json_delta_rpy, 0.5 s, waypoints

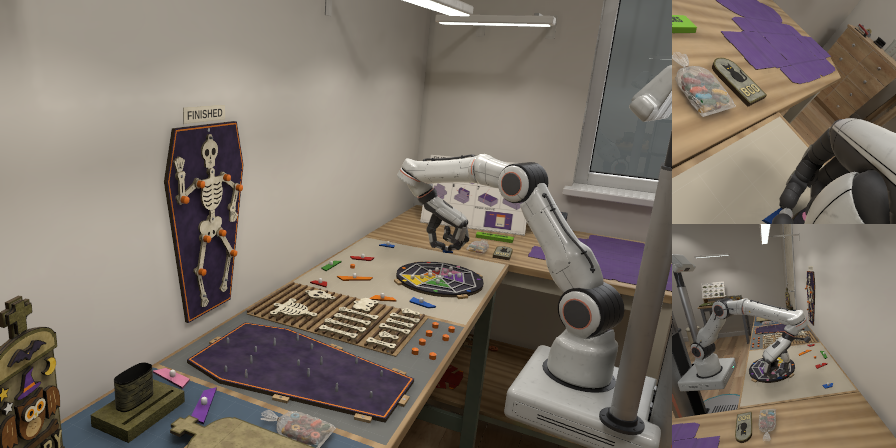R 559 -301 45, 0 0 -100, -90 -43 0, 0, tips 24 52 154, 26 81 156, 9 63 93, -14 60 83, -31 58 75. Base. Camera -104 1407 641, 52 -81 -28, -83 -56 5

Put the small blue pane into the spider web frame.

{"arm": {"position": {"x": -20.4, "y": 46.2, "z": 2.5}, "rotation": {"roll": -0.2, "pitch": -0.1, "yaw": 40.3}, "thumb": {"thumb_x": 0.4, "thumb_y": 4.3, "thumb_z": -0.4}, "index": {"index_x": 0.4, "index_y": -4.3, "index_z": -0.9}, "middle": {"middle_x": 0.0, "middle_y": 1.0, "middle_z": -3.4}, "ring": {"ring_x": -1.0, "ring_y": 1.2, "ring_z": -3.4}, "little": {"little_x": 0.0, "little_y": 1.2, "little_z": -2.7}}, "base": {"forward": 0.0, "left": -0.1, "turn_left": 0.0}}
